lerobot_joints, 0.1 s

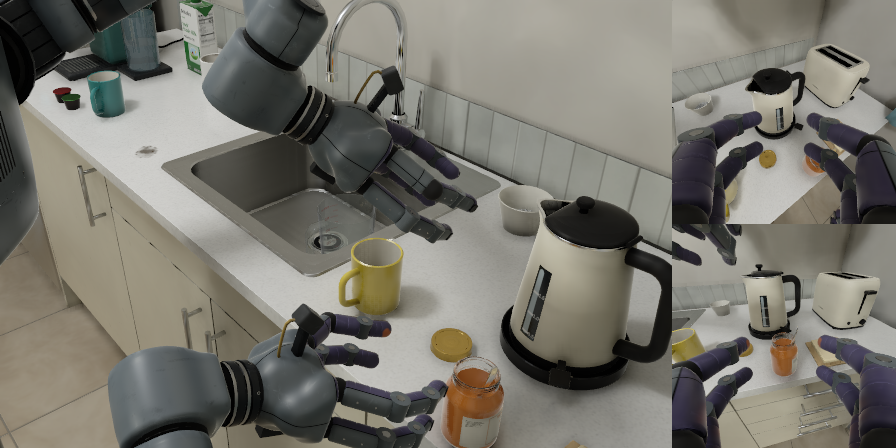R joints -11 38 1 125 -121 38 -109, 620 -126 154, 79 52 -32, 55 -83 0, 86, tips 22 -52 176, 22 53 176, -22 53 176, -22 -53 176. L joints 116 33 -103 111 -124 83 3, 665 35 284, 80 16 -58, 20 -98 1, 55, tips 22 37 176, 22 -37 176, -22 -37 176, -22 37 176. Torso joints 696. Camera 605 -675 691, -8 84 -53, 100 9 0
{"right_j1.pos": -10.9, "right_j2.pos": 38.4, "right_j3.pos": 0.7, "right_j4.pos": 124.9, "right_j5.pos": -121.1, "right_j6.pos": 37.6, "right_j7.pos": -109.4, "right_grip.pos": 57, "right_thumb_x.pos": 22.2, "right_thumb_y.pos": -52.4, "right_thumb_z.pos": 175.8, "right_index_x.pos": 22.1, "right_index_y.pos": 52.7, "right_index_z.pos": 175.7, "right_middle_x.pos": -22.1, "right_middle_y.pos": 53.0, "right_middle_z.pos": 175.8, "right_ring_x.pos": -22.1, "right_ring_y.pos": -53.2, "right_ring_z.pos": 175.5, "left_j1.pos": 116.2, "left_j2.pos": 32.7, "left_j3.pos": -103.2, "left_j4.pos": 111.3, "left_j5.pos": -124.0, "left_j6.pos": 83.0, "left_j7.pos": 3.4, "left_grip.pos": 37, "left_thumb_x.pos": 21.8, "left_thumb_y.pos": 37.2, "left_thumb_z.pos": 175.7, "left_index_x.pos": 22.1, "left_index_y.pos": -37.4, "left_index_z.pos": 175.6, "left_middle_x.pos": -22.1, "left_middle_y.pos": -37.4, "left_middle_z.pos": 176.1, "left_ring_x.pos": -22.1, "left_ring_y.pos": 37.3, "left_ring_z.pos": 176.1, "t1.pos": 696.3}

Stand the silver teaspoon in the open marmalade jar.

{"right_j1.pos": -14.6, "right_j2.pos": 40.3, "right_j3.pos": 4.6, "right_j4.pos": 127.6, "right_j5.pos": -118.7, "right_j6.pos": 39.4, "right_j7.pos": -109.5, "right_grip.pos": 56, "right_thumb_x.pos": 22.3, "right_thumb_y.pos": -52.1, "right_thumb_z.pos": 175.8, "right_index_x.pos": 22.1, "right_index_y.pos": 53.1, "right_index_z.pos": 175.8, "right_middle_x.pos": -22.1, "right_middle_y.pos": 53.2, "right_middle_z.pos": 175.9, "right_ring_x.pos": -22.1, "right_ring_y.pos": -53.0, "right_ring_z.pos": 175.6, "left_j1.pos": 117.7, "left_j2.pos": 36.3, "left_j3.pos": -103.4, "left_j4.pos": 114.2, "left_j5.pos": -124.3, "left_j6.pos": 82.0, "left_j7.pos": 1.2, "left_grip.pos": 37, "left_thumb_x.pos": 21.8, "left_thumb_y.pos": 37.3, "left_thumb_z.pos": 175.6, "left_index_x.pos": 22.1, "left_index_y.pos": -37.5, "left_index_z.pos": 175.5, "left_middle_x.pos": -22.1, "left_middle_y.pos": -38.0, "left_middle_z.pos": 175.3, "left_ring_x.pos": -22.1, "left_ring_y.pos": 37.5, "left_ring_z.pos": 175.3, "t1.pos": 696.8}
